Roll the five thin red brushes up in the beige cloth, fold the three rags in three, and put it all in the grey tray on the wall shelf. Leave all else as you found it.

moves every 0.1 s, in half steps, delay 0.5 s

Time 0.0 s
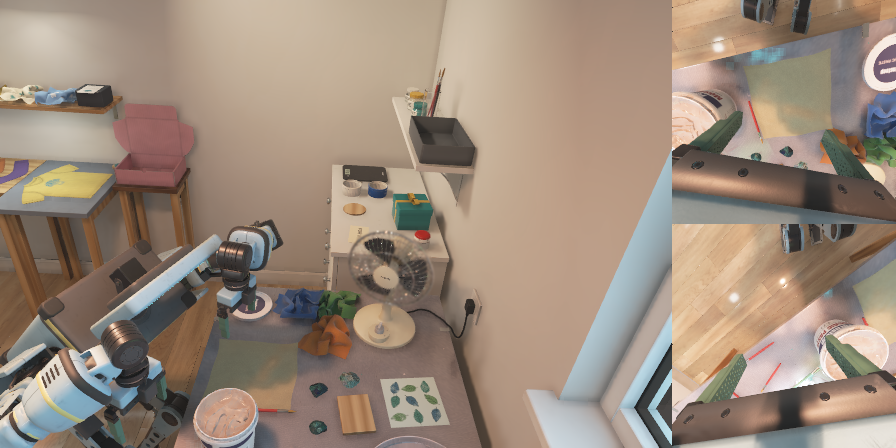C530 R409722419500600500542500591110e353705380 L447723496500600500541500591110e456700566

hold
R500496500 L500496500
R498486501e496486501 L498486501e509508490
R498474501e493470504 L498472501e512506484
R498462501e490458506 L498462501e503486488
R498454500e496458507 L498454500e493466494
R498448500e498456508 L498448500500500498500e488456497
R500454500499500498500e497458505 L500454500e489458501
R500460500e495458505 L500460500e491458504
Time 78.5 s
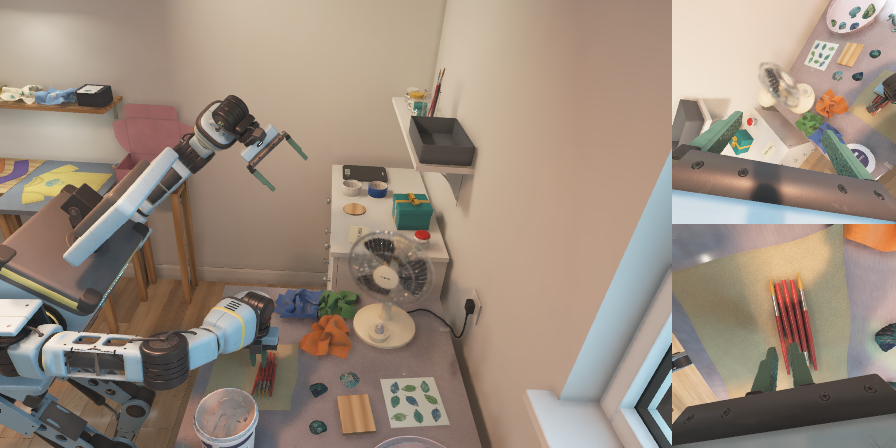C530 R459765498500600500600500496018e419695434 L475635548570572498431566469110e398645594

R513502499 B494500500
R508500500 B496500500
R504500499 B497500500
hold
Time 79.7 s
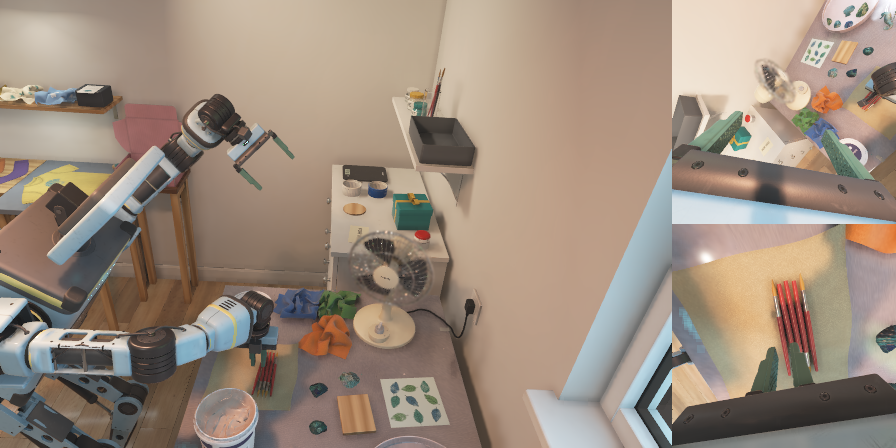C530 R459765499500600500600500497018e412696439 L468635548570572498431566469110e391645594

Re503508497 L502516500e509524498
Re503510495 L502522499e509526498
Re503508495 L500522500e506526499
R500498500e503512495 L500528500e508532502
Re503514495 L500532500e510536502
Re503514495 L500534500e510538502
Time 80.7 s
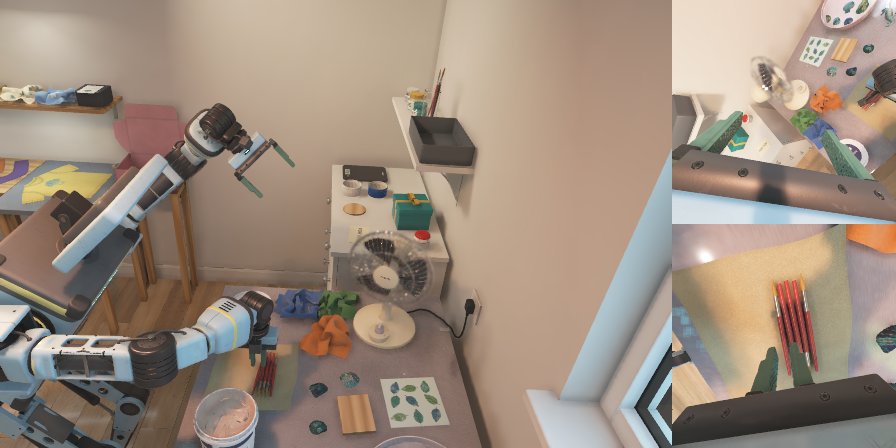C530 R459765499500600500600500497018e413700438 L468643548570572498431566469110e394654595

Re505520495 L500544500e512548503
Re505522495 L500544500500500502500e512548503
Re505522495 L500546500e512548503
Re505522495 L500544500e512548503
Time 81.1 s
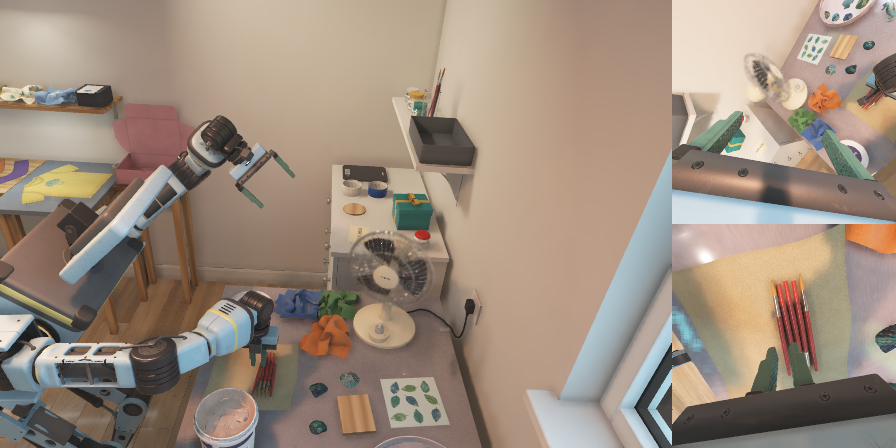C530 R459765499500600500600500497018e414704436 L468651548570572498431566469110e396664596

Re505522495 L500540500e512546503
Re505522497 L500538500e512544503
Re507520498 L500536500e510542502
R502502500e506520499 L500534500e510540500
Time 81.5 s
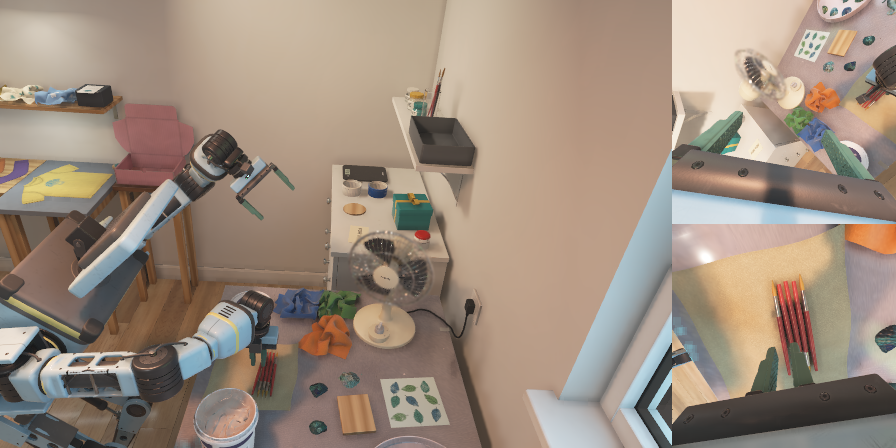C530 R459764499500600500600500497018e415708435 L468661548569572498431565469110e398674596

Re504518499 L498528500e508536500
Re504516499 L498524500e508530500
Re504514499 L498520500e506526501
Re502510499 L498516500500500498500e506520501
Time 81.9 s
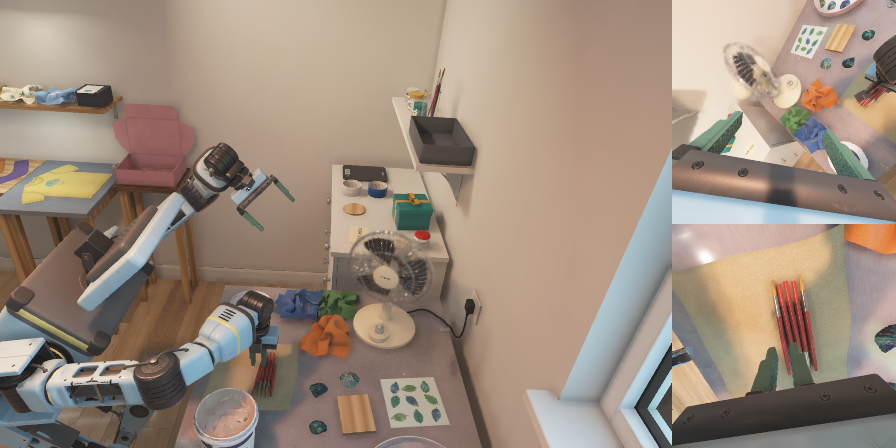C530 R459764499500600500600500497018e416713434 L468670548569572498431565469110e401684597

L500512500e504516501
R500502500 L500506500e504510499
L498502500
hold
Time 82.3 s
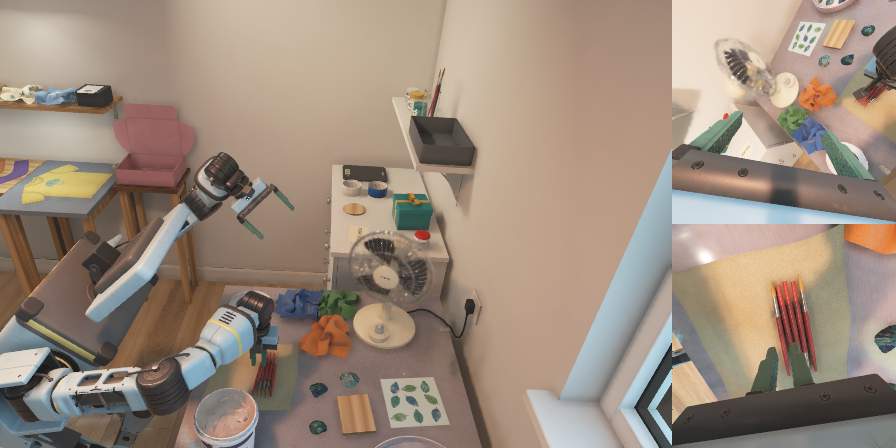C530 R459765499500600500600500497018e417716434 L468676548569572498431565469110e403690597

hold
hold
hold
R509500488502500500514 L511542490501506515460
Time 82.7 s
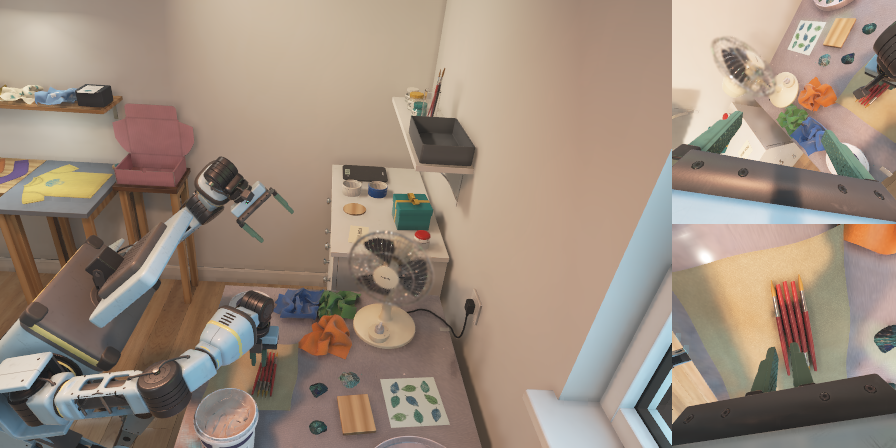C530 R459765499500600500600500497018e417717434 L468677548570572498432566469110e403693597

R521498474 L517584480503514528460
R527498465504502501500 L525604475504516534460
R525498465504502499500 L521600474504516534460
R525496467504500499500 L519598474502516533460
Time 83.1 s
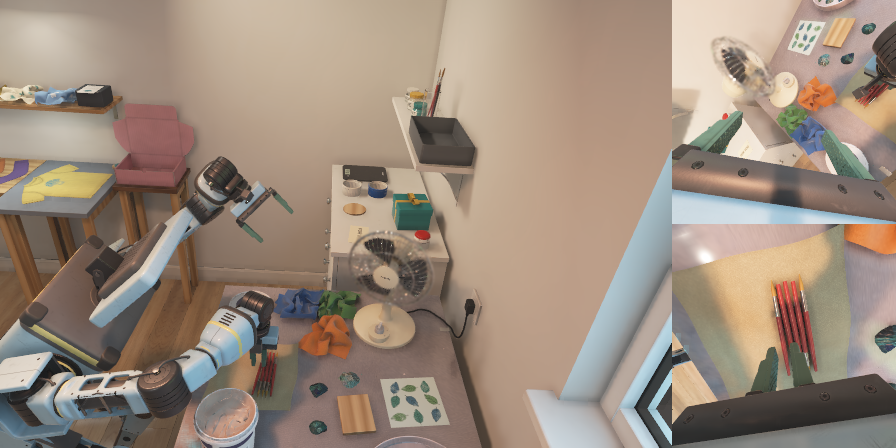C530 R459765499500600500600500497018e417717434 L467678548570572498431566469110e403693597

R525496467504500499500 L518598476502516533471
R525498467 L520598478504516534500
R525498467504500501500 L520596476504516534500
R525496467504500501500 L518596476504516534500
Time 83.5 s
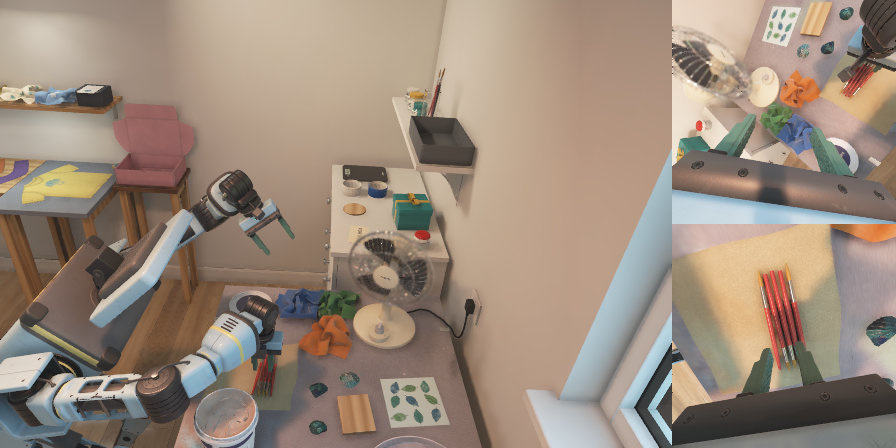C530 R464764492500600503600500497032e417718430 L472697543551585493416549478061e410700594

R524496469504500499500 L518596478502516533500
R521500472 L515592479503516532500e520528453
R521502474502500499500 L514586479503514530500e515520448
R517506480502500500500 L509576480502508519500
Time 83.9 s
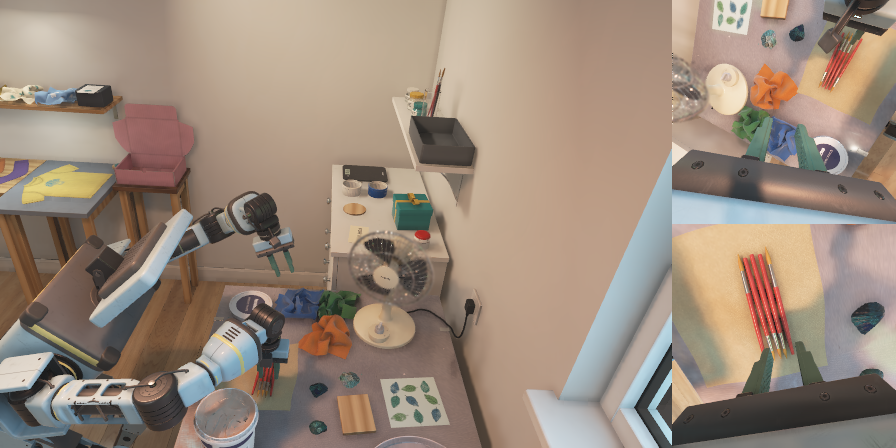C530 R469763485500600506600500497032e417719426 L476718538527596491404527490032e416708588

R514510485 L507568481
R510514494 L504562483
R507516496 L502558482
R507516496 L500558482
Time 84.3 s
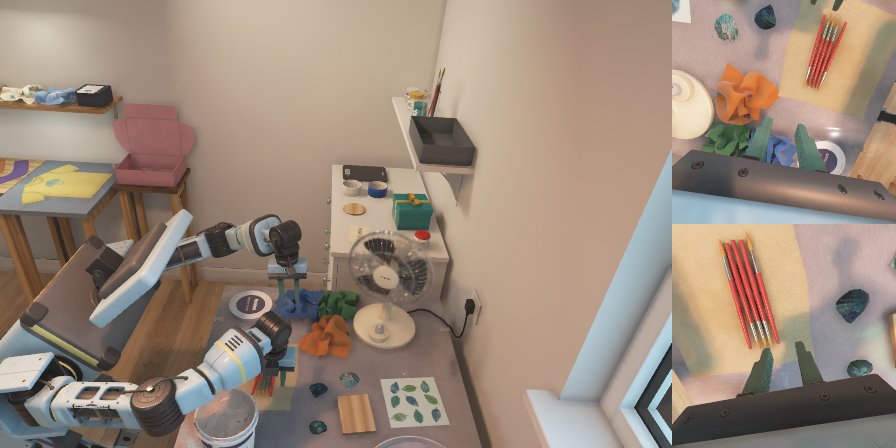C530 R474763479500600508600500497032e417721424 L479737533503600491400503502032e420715578

R507516496 L500558484
R507516498 L500558484
R507518498 L500558484
R509518496 L500558482
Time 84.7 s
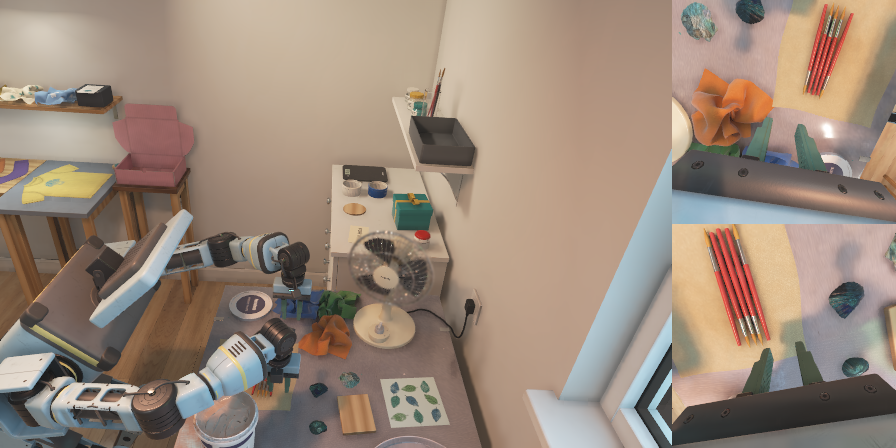C530 R476766477500600509600500497032e417722424 L480751529499600491400500503032e422722577

R507516496 L500554482
R505508497 L500534490
hold
R500500500
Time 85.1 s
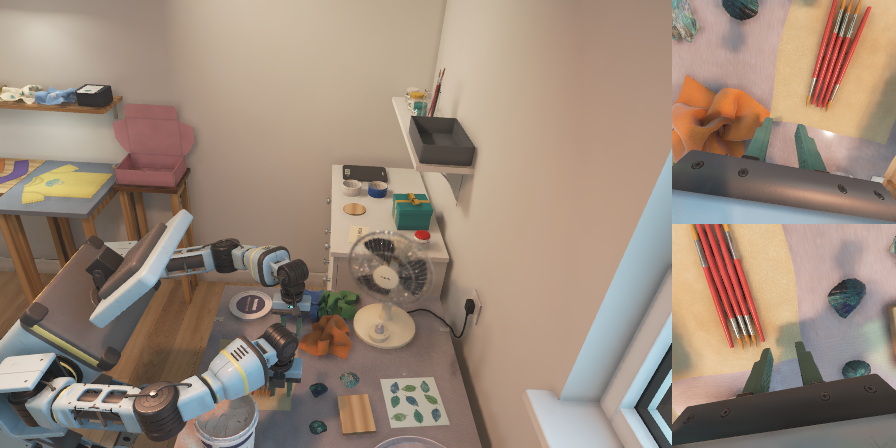C530 R478769476500600509600500497032e417724424 L480764526499600491400500503032e423729578

hold
R500504500 L500502498
R499514498502500500500 L502512492
R497524495504500499500 L503524488498502500500
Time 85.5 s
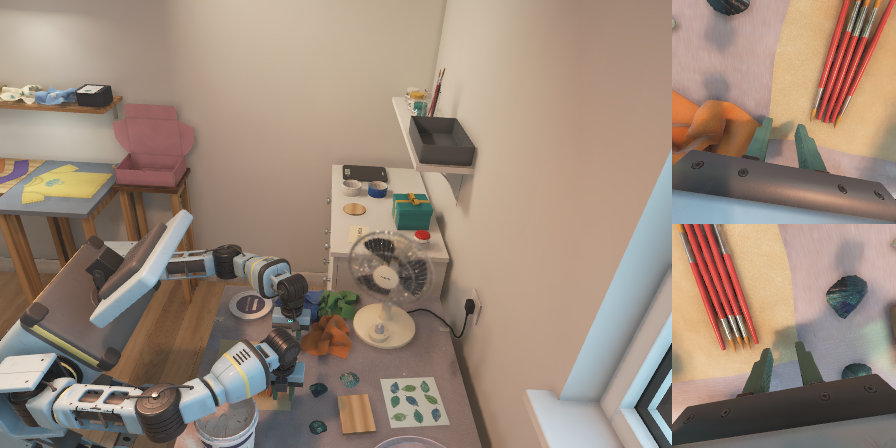C530 R479771476500600509600500497032e418725425 L481771523500600491400500503032e424733577

R499524498 L502526490
R500516500 L501518496498500500500
R500508500 L500508500
R500506500
R500506500
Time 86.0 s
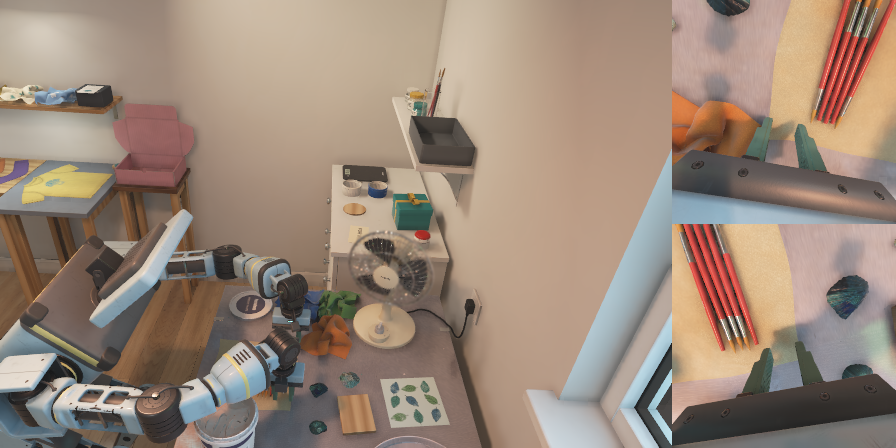C530 R479773475500600510600500497032e418727423 L481773522500600491400500503032e424734577

hold
L500502500
hold
L498504500
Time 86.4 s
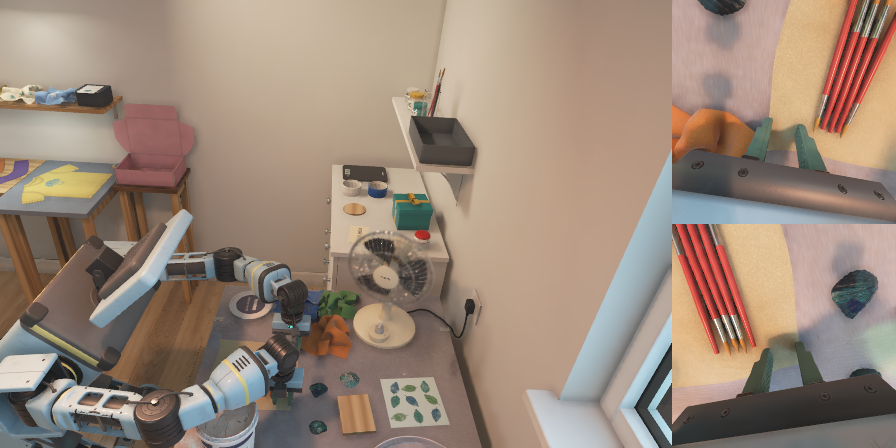C530 R479775475501599511600500497032e418728422 L481776522500599490400500503032e424736577

hold
L500504500
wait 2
R500506500500500502497 L500504500500500502497
L500504500500500502508
L500504500500500500497
